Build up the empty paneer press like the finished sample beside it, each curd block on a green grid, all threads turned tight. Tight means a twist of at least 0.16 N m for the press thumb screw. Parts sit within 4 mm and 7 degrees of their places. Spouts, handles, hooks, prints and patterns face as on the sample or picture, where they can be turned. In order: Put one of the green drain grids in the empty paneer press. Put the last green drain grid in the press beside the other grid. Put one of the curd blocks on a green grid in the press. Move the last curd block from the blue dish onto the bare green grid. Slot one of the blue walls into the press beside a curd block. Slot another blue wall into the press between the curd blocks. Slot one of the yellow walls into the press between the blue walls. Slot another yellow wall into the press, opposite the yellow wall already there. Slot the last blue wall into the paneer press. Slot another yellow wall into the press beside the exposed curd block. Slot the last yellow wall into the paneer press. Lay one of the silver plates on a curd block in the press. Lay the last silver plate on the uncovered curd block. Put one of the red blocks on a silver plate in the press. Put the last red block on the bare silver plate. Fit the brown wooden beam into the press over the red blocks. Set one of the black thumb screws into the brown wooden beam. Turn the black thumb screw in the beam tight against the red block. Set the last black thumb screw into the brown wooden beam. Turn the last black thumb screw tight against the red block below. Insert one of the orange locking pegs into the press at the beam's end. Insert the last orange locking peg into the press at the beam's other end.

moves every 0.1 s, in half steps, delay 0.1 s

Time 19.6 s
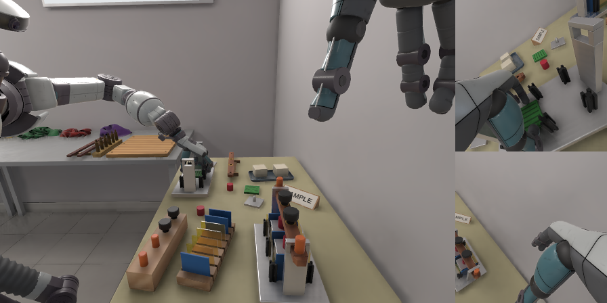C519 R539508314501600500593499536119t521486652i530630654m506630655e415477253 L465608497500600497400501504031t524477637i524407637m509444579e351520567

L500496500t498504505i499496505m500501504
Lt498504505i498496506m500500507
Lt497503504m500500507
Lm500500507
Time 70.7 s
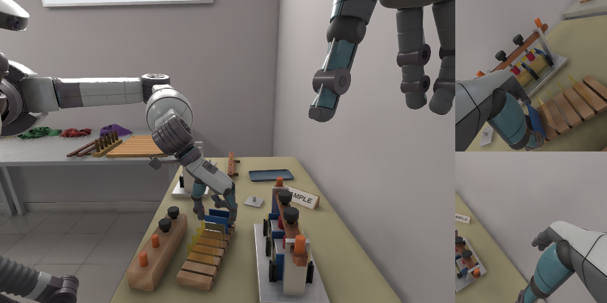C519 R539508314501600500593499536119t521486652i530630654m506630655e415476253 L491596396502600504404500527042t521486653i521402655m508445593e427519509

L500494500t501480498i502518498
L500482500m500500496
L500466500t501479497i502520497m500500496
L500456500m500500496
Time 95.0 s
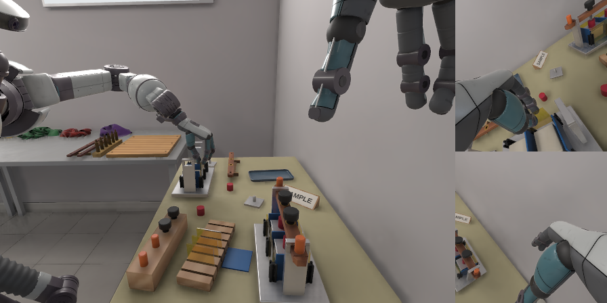C519 R539508314501600500593499536119t521486652i530630654m506630655e415476253 L473585478505600499400505502000t521451653i534432655m509431654e366509562

L500512500
L500512500
L500514500
L500512500
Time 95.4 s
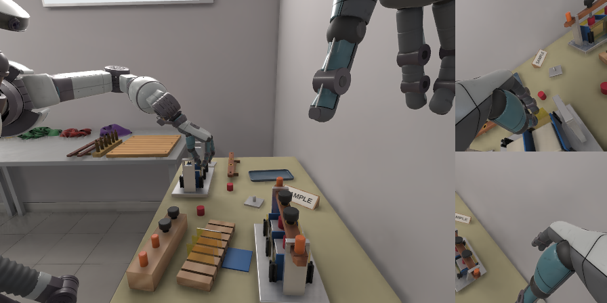C519 R539508314501600500593499536119t521486652i530630654m506630655e415476253 L473588478505600499400505502000t521451653i534432655m509431654e367511562

L500512500e503500499
L500512500
L500512500
L500512500
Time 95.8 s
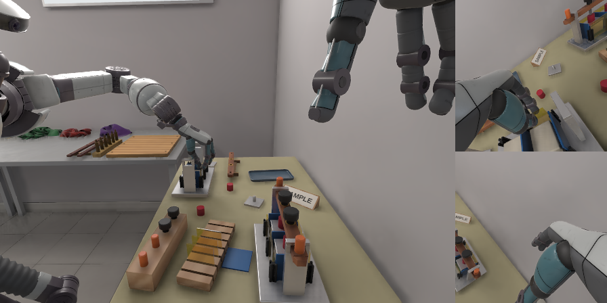C519 R539508314501600500593499536119t521486652i530630654m506630655e415477253 L473590478505600499400505502000t521451653i534432655m509431654e367511562

L500512500
L500512500
L500512500t502488496i499506498m499506497
L500510500t501496499i500502499m500502499
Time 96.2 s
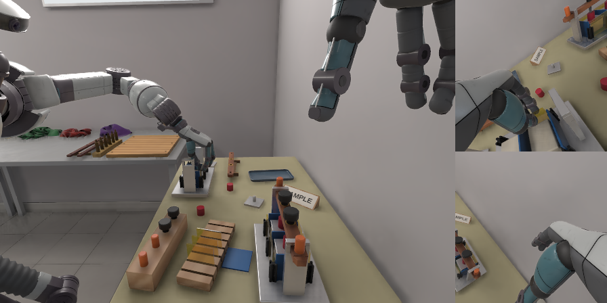C519 R539508314501600500593499536119t521486652i530630654m506630655e415477253 L473593478505600499400505502000t522451653i534432655m509431654e367513562

L500506500t500501500i500499500m500499500
L500500500
Lt500501500i499499500m500499500
Lm500499500
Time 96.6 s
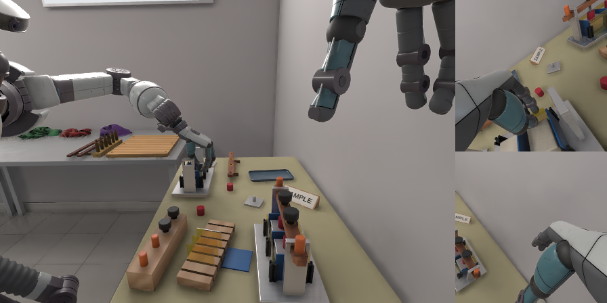C519 R539508314501600500593499536119t521486652i530630654m506630655e415477253 L473593478505600499400505502003t522453653i534430655m509430654e367513562

Lt500503500i500497500m500497500
Lt500507500i500495500m500494500
Lm500495500
Lt500503500i500497500m500498500
hold
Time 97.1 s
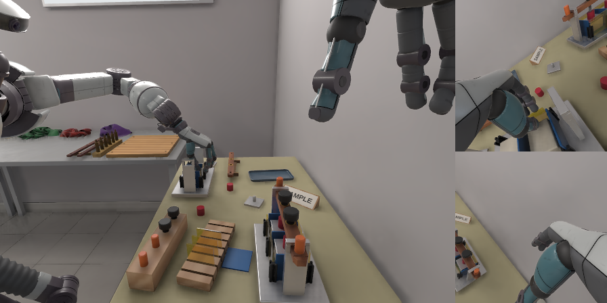C519 R539508314501600500593499536119t521486652i530630654m506630655e415477253 L473593478505600499400505502014t521459653i533426655m509424654e367513562

hold
hold
hold
L501486498
L501468498
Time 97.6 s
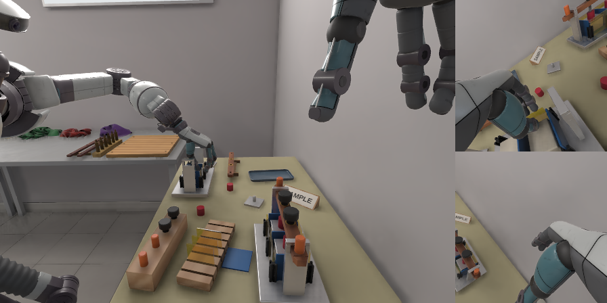C519 R539508314501600500593499536119t521486652i530630654m506630655e415477253 L473593478505600499400505502014t521459653i534425655m509425654e367513562

L499442497
L499422493500496500500e497458498
L504406477500490500500e514448492
L506404456500482500500e539446476
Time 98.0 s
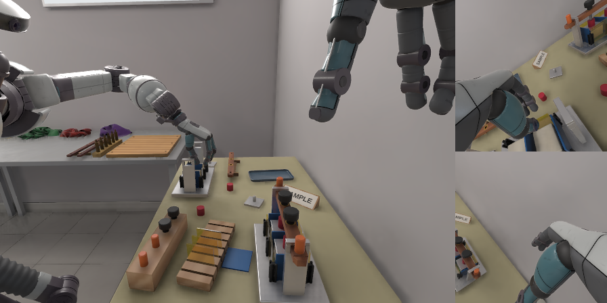C519 R539507314501600500593499536119t521486652i530630654m506630655e415476253 L474581477505600499400505501014t521459653i534425655m509425654e367505561

L509428427501474503500e573452458
L512454408501464503500e601456442
L516484397501460503500e622472424
L517502395502460501500e626480414
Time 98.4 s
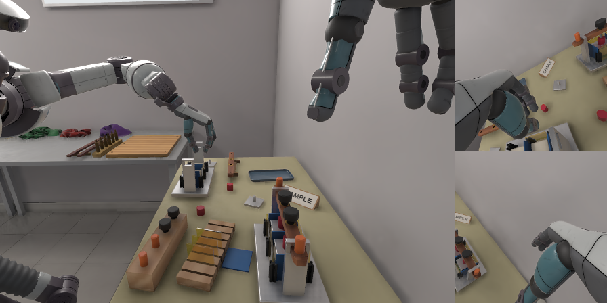C519 R539508314501600500593499536119t521486652i530630654m506630655e415476254 L475567462504600499402504481014t521459653i534425655m509425654e385497551

L514516396501460503500e625488403
L513516398500460500500e618490394
L513518398499460502500e613502387
L514516396502460501500e608506379
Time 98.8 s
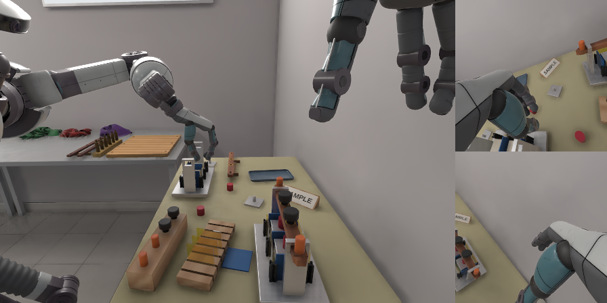C519 R539508314501600500593500536119t521486652i530630654m506630655e415477254 L478570442504600500411503454014t521459653i534425655m509425654e409496531

L514518396501460503500e600512375
L513520398501460503500e589516373
L513520398499460502500e578520372
L515514399500460500500e568498366
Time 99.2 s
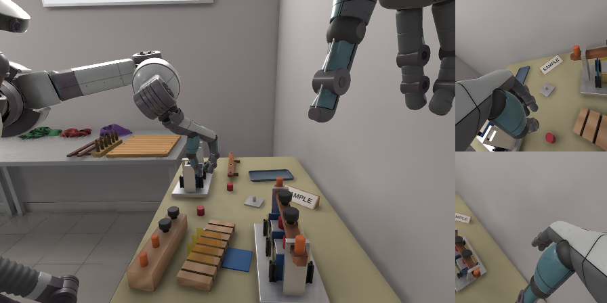C519 R539508314500600500593500536119t521486652i530630654m506630655e415477254 L481574421501600501427501431014t521459653i534425655m509425654e427499506

Re498498499 L513516398500460500500e554478361
L513516398500460500500e549498367
L513518398500460500500e544546376
L513518402499462502500e536560385
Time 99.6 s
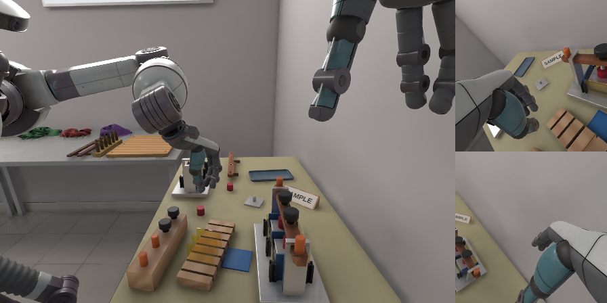C519 R539508314501600500593499536119t521486652i530630654m506630655e415476254 L484577401501600500450501414014t521459653i534425655m509425654e438501480

L512524413499466502500e526546391
L510528428498470499500
L506530453498480499500
L503530479
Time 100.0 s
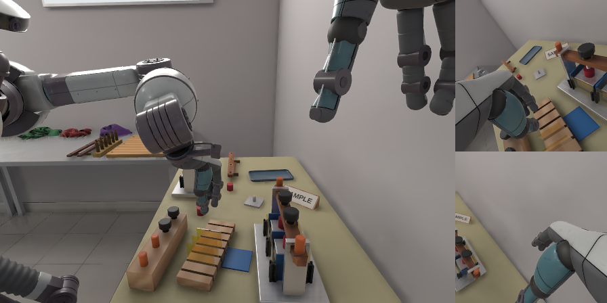C519 R539508314501600500593499536119t521486652i530630654m506630655e415476254 L487582384500600500471500404014t521459653i534425655m509425654e442509461

L502520497
hold
L500500500
hold
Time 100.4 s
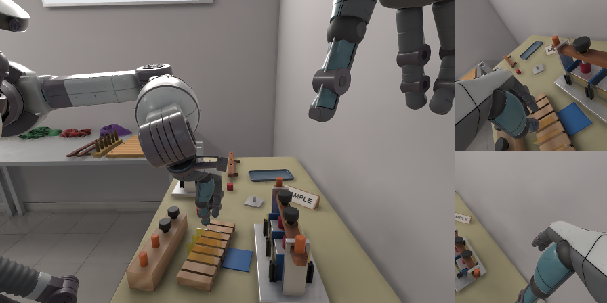C519 R539508314501600500593499536119t521486652i530630654m506630655e415476254 L487585383500600499473500404014t521459653i534425655m509425654e442511461

hold
L499512502
L501526503
L501540503502500501500e502540501
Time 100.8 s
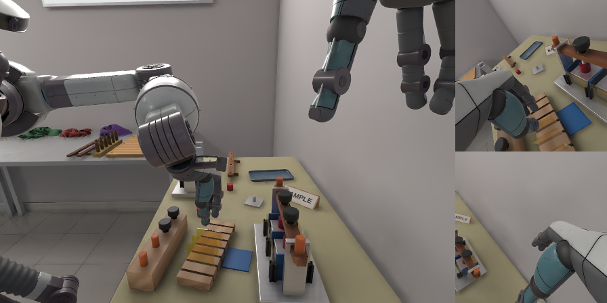C519 R539508314501600500593499536119t521486652i530630654m506630655e415476253 L487585382500600499472500404014t521459653i534425655m509425654e442511461

L502542501e501554503
L500540500e501548498
L502528501501500498500t500497500i500502500m500501500e499526502
L499518502t500494500i500505500m500504500
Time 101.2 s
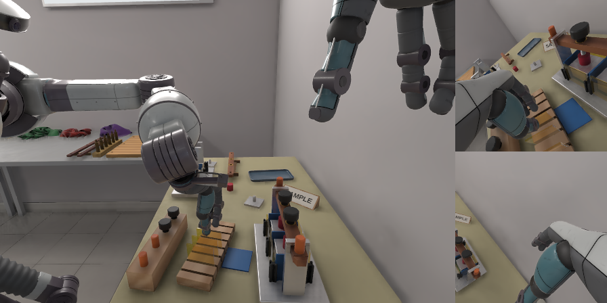C519 R539508314501600500593499536119t521486652i530630654m506630655e415476254 L487593383500600500473500404014t521459653i534425655m509425654e442520461

L498510499t500494500i500505500m500504500
Lt500495500i500506500m500504500
L499504497t500495500i500506500m500505500
L499502497t500499500i500502500
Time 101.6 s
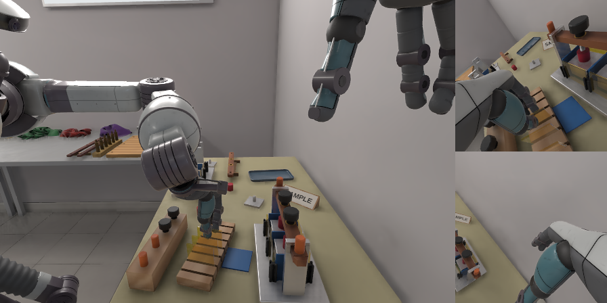C519 R539508314501600500593499536119t521486652i530630654m506630655e415476254 L487596383500600500472501404003t522453654i534430655m509429654e442522460

Lt500500499i500500499m500505500
Lt501492497i499505498m499501499
Lt501485495i498508497m499503497
Lt502479493i498510497m499506496
